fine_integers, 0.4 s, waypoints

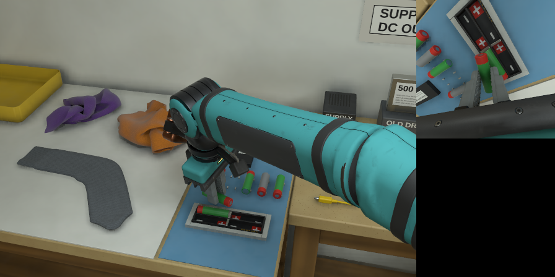R 639 -263 56, 0 -20 -98, 0 98 -20, 17. Camera 206 343 684, 50 -67 -55, -81 -59 -2
63891,-26344,5557,-11,-31244,3181,1722

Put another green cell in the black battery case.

63109,-23124,4388,5790,-31152,4064,4
